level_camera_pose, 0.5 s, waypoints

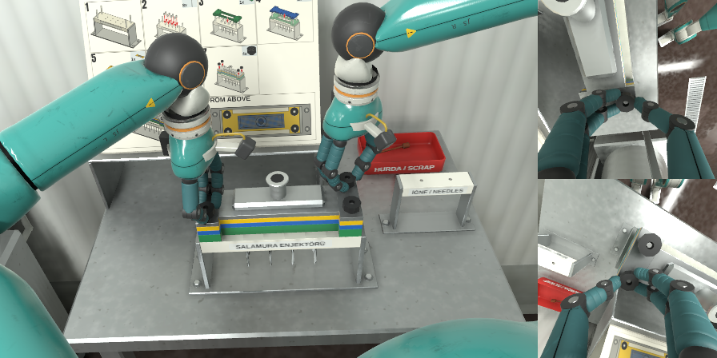R 98 504 567, -1 100 0, -87 0 -50, 15, tips 0 -16 145, 12 17 146, -12 16 146. L -120 505 508, 0 100 0, -18 0 -98, 16, tips 0 17 145, 12 -17 146, -12 -16 146. Base. Camera 692, -3 66 75, 100 5 0
R524626392499600500413500450015t500500500i500500500m500500500 L470626377500600500482500402016t500500500i500500500m500500500 B500500500

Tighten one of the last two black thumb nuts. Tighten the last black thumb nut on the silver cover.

R524626391499600499400499495020t500497500i500503500m500503500 L470626377500600500440500420021t500503500i500497500m500497500
